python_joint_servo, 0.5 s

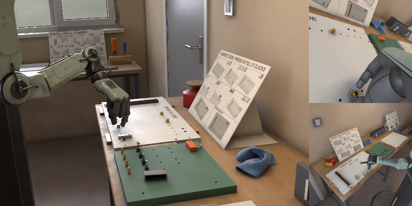R joints -89 -7 109 -38 -104 81, 212 331 24, 0 -6 -100, 100 -4 1, 11, tips 21 35 149, 22 76 151, 8 53 78, -13 50 70. Torso joints 733. Base. Camera 1021 -616 457, -54 79 -28, 83 55 -4
arm.servo_j([-1.549, -0.116, 1.905, -0.671, -1.807, 1.415])
arm.gripper.move(0.011)
arm.move_thumb(0.021, 0.035, 0.149)
arm.move_index(0.022, 0.076, 0.151)
arm.move_middle(0.008, 0.053, 0.078)
arm.move_ring(-0.013, 0.050, 0.070)
torso.move(0.733)
base.move(0.000, 0.000, 0.000)

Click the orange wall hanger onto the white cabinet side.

arm.servo_j([-1.347, -0.147, 2.090, -0.644, -1.710, 1.055])
arm.gripper.move(0.020)
arm.move_thumb(0.019, 0.029, 0.148)
arm.move_index(0.020, 0.083, 0.150)
arm.move_middle(0.008, 0.052, 0.087)
arm.move_ring(-0.013, 0.048, 0.079)
